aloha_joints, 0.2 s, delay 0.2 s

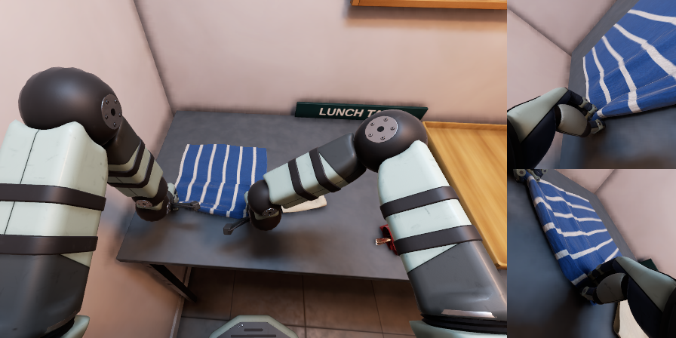R joints 102 1 51 108 51 36 4, 452 6 13, 1 1 -100, 98 17 1, 5, tips 13 32 105, 18 52 105, 3 47 105, -10 40 103. L joints 120 -2 0 118 12 34 23, 479 236 13, 2 -1 -100, -96 -29 -1, 4, tips 13 -28 106, 18 -46 105, 3 -43 105, -11 -38 103. Torso joints 775. Base. Head 0 53. Camera 125 0 652, 61 0 -79, 0 -100 0
[2.086, -0.040, 0.001, 2.055, 0.216, 0.592, 0.406, 0.05, 0.013, -0.028, 0.106, 0.018, -0.046, 0.105, 0.003, -0.043, 0.105, -0.011, -0.038, 0.103, 1.787, 0.012, 0.888, 1.876, 0.895, 0.633, 0.062, 0.06, 0.013, 0.032, 0.105, 0.018, 0.052, 0.105, 0.003, 0.047, 0.105, -0.010, 0.040, 0.103, 0.775, 0.000, 0.000, 0.000, -0.001, 0.918]

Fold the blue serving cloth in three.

[2.206, -0.036, 0.005, 2.061, 0.193, 0.344, 0.348, 0.00, 0.015, -0.057, 0.094, 0.016, -0.029, 0.099, 0.003, -0.038, 0.102, -0.011, -0.038, 0.102, 1.849, 0.091, 0.969, 1.885, 0.909, 0.422, 0.001, 0.00, 0.016, 0.056, 0.093, 0.017, 0.039, 0.100, 0.003, 0.040, 0.102, -0.010, 0.044, 0.103, 0.775, 0.000, 0.000, 0.000, -0.002, 0.918]
